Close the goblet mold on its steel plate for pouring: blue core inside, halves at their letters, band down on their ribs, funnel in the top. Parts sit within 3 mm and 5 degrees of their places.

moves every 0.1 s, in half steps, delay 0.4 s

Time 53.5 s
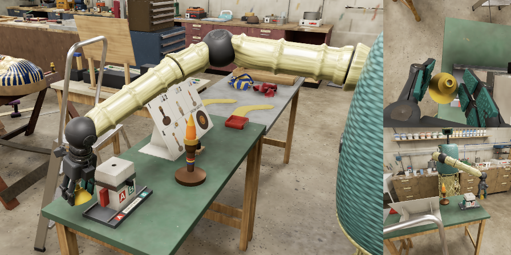C524 R418654462480597515558499581055e524553516

R591524501493454460500
R584530512496454460500
R572534529499458463500
R561538539503462468500
R549540542504466472500
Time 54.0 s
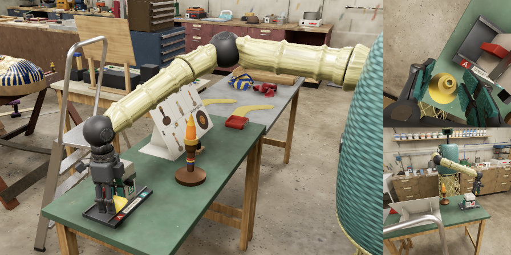C524 R446656455509600499518500598055e529558527

R540538534504472478500
R529536525505480485500
R519532518506486489500
R514528512503490492500
R510526507502494493500
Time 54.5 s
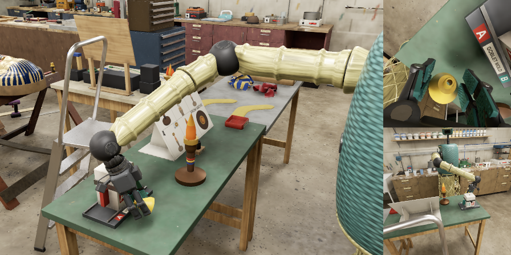C524 R464666463539592508480500598055e529565527

R508526506502496496500
R506526503
R501516501
hold
hold
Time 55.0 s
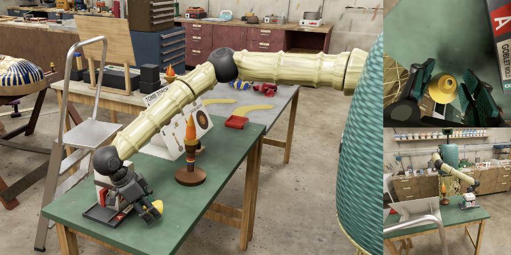C524 R470674468547587516467500595055e528570525

hold
R500500500500500500523
hold
hold
hold
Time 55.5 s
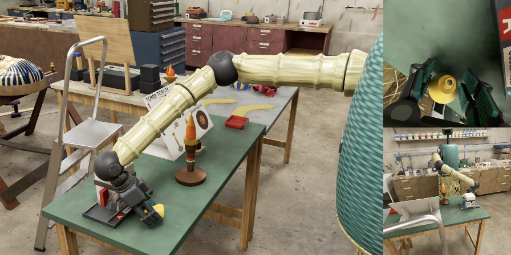C524 R470678469547587517467500594055e528572524

hold
hold
hold
hold
R501480499500500503500
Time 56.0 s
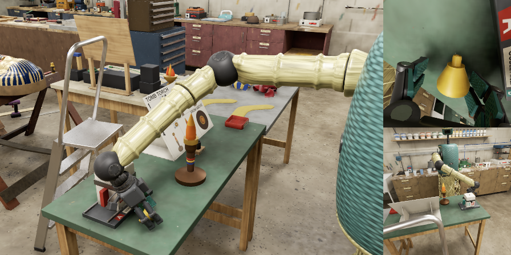C524 R470678469547587517467500594078e528572524

R504464499497500508500
R508474503493500520500
R515492505489500532500
R520494507484500545500
R522488509481500553500
R522476509479500557500e587474607
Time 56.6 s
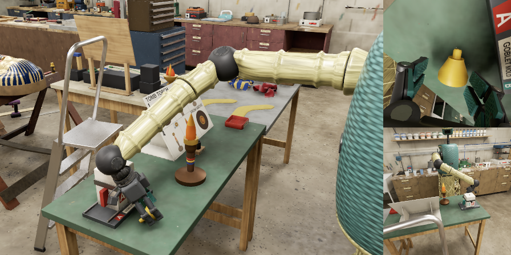C524 R470673469543589515466500594078e529569527

R522464509478500556500e595486603
R522456512478500558500
R521452514478500558508
R522456509478500556500
R522462507479500551500
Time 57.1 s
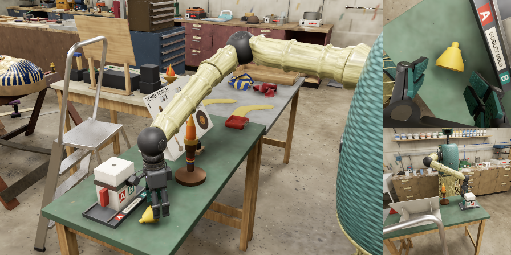C524 R476669471498600500466499594078e546560550

R521478502483498543500
R516494499487500536500
R502512496492500524500
R493526495495500513500e522558507
R493522495e514542503
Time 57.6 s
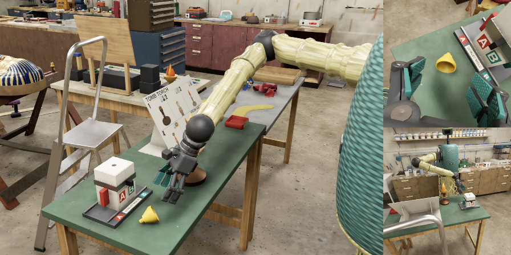C524 R482657474450585482466500594086e573562574

R499510499498500504500e506516500
hold
hold
R482524495
R466548490
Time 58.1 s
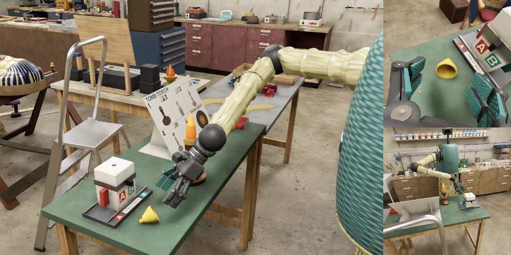C524 R482661473438575477466500594086e583577579

R465558489
R471554489
R479546492
R485534495
R492522497
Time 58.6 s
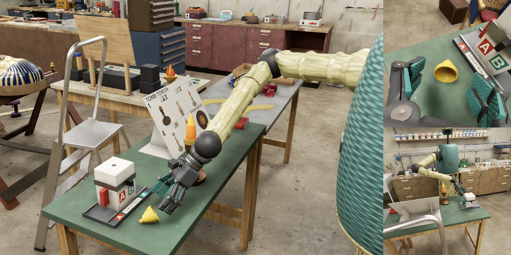C524 R477668471437574477466500594086e580580577

hold
hold
hold
R499500499500498500460
R499500499500498500460
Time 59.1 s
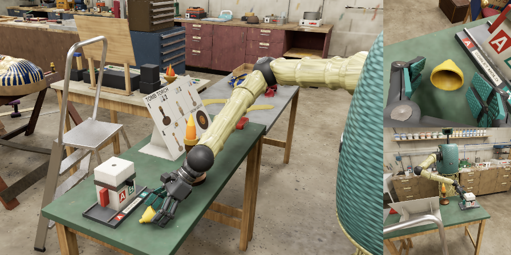C524 R473677470437574477466500594086e575587572

R500500500501500499461
hold
hold
hold
hold
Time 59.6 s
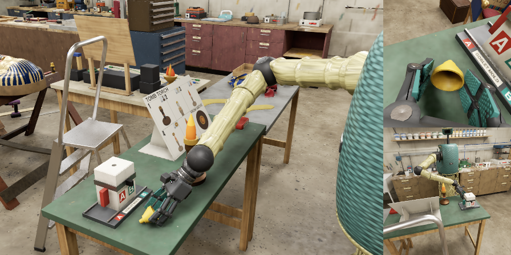C524 R473677470437574476465500594054e575587572

hold
R500470500
R497438500500500497500e501460510
R491424502503496489500e488432505
R484424506508492479500e469402493
R477422510510492472500
R472424514514490468500
R471422516514488465500
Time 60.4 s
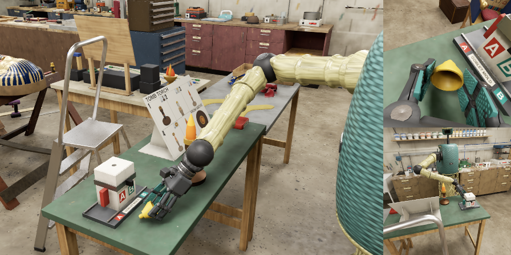C524 R473671470438575477465500594053e575582573

R465418518517488463500e451400453
R455418525523484457500e444424442
R445414529526480452500e430438426
R436418531528480450500
R432430535530480450500
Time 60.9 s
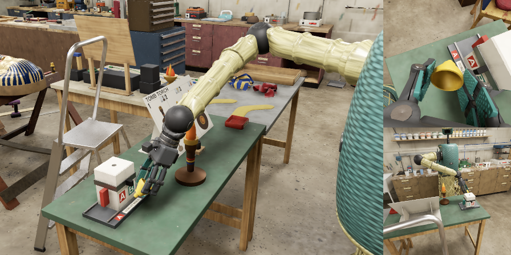C524 R467650474460590481457500590053e564551567

R433450537532480455500
R435468538530482459500
R442490534527486467500
R454506526522488477500
R471522516516492485500
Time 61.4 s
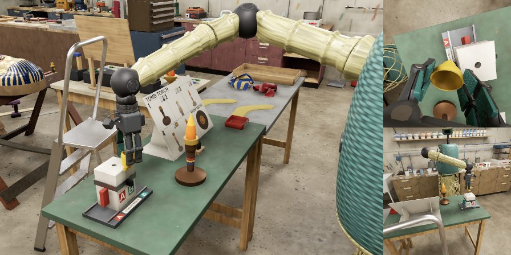C524 R452629482503600500443502582053e546536547

R484528509509496492500
R494520505506498497500
R500506503503498500500
R500498500
hold
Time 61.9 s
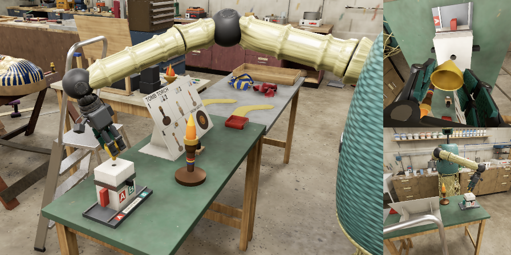C524 R438627490529593522434503575053e528540522

hold
R501506499
R503508497
R501510499
R500510500
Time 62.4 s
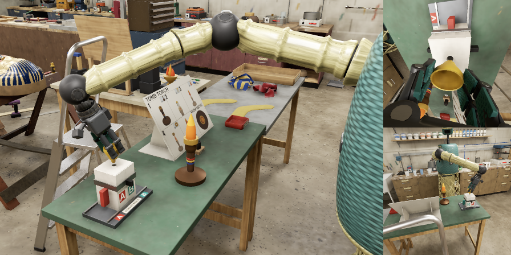C524 R437629491530592525433502574053e527542520

R500510500
R500508500
R501508499
R501510499
R500510500
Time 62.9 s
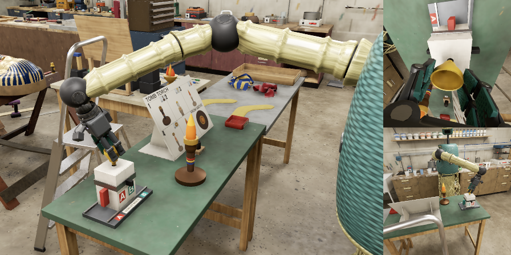C524 R437632491530592525433502574053e527543520

R500510500
R501510499
R501508499
hold
R500502500
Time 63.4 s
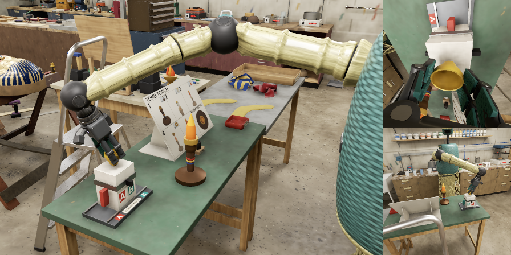C524 R437634491530592525433502574053e526545520

hold
hold
R500500500500500500525
hold
hold
hold
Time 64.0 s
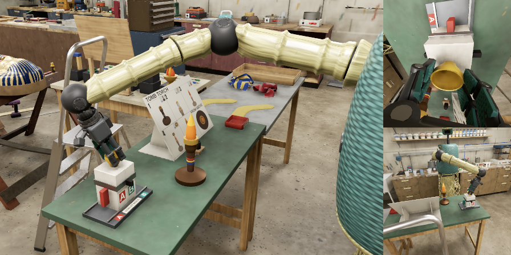C524 R437636491530592525433502574053e526546520

hold
hold
R501472499
R500440497499500501500
R493414493490500512500
R488402490482500525500
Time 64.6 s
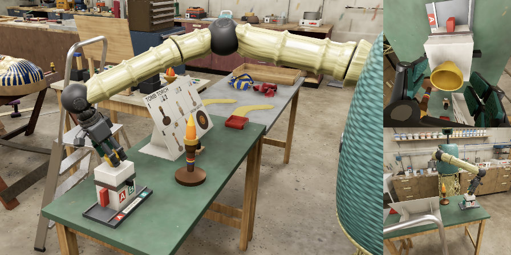C524 R437636491530592525433502574078e526546520

R486408488479502527500
R488424490481502523500
R486444491487500515500
R489460491493500507500
R495476494497500503500
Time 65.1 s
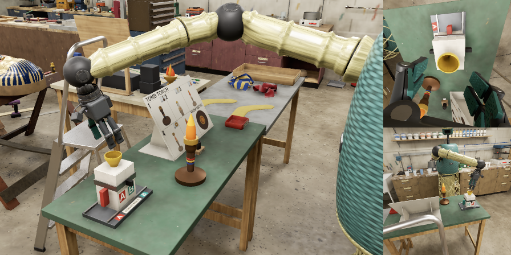C524 R436617489518597517433500574078e531535526

hold
hold
hold
hold
hold
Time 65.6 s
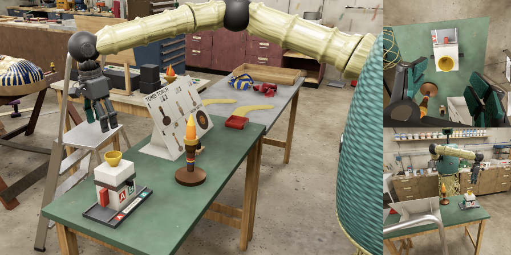C524 R433605487509599508433500574078e537529532

hold
hold
hold
hold
hold
